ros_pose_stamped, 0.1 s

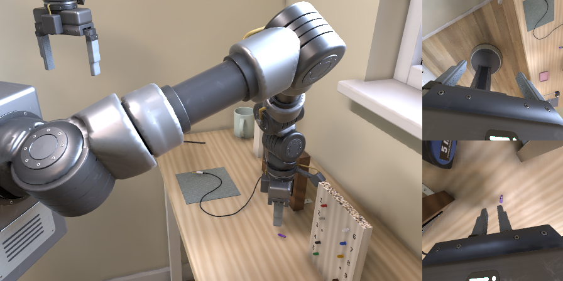R 489 -481 37, 0 -2 -100, -99 -12 0, 22. L 386 -22 400, 0 0 -100, 0 -100 0, 110. Camera -260 -586 631, 83 31 -46, 35 -94 0
right_pose: {position: {x: 0.4893, y: -0.4805, z: 0.0375}, orientation: {x: 0.747, y: -0.664, z: 0.008, w: 0.007}}
right_gripper: {position: 0.0220}
left_pose: {position: {x: 0.3864, y: -0.0219, z: 0.4002}, orientation: {x: -1.000, y: 0.000, z: 0.000, w: 0.000}}
left_gripper: {position: 0.1100}

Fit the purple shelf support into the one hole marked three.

right_pose: {position: {x: 0.4853, y: -0.4817, z: 0.0372}, orientation: {x: 0.747, y: -0.664, z: 0.008, w: 0.007}}
left_pose: {position: {x: 0.3864, y: -0.0220, z: 0.4002}, orientation: {x: -1.000, y: 0.000, z: 0.000, w: 0.000}}
